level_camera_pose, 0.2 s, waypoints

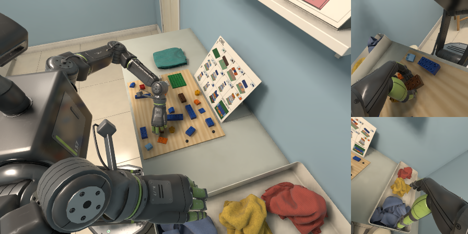R -21 406 85, 0 100 0, 99 0 16, 96, tips 15 -12 123, 21 106 124, 4 106 125, -13 107 122, -28 104 102. L -117 789 512, 0 100 0, 10 0 99, 30, tips 15 -23 125, 24 -68 126, 7 -68 125, -10 -41 66, -21 -39 60. Base. Camera 820, -2 80 60, 100 3 0
R495602271500600500599500516096t500500500i500500500m500500500r500500500l500500500 L471697378500600500510500599030t500500500i500500500m500500500r500500500l500500500 B500500500

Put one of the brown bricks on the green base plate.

L471697378500600500510500599014t500493499i500503499m500503499
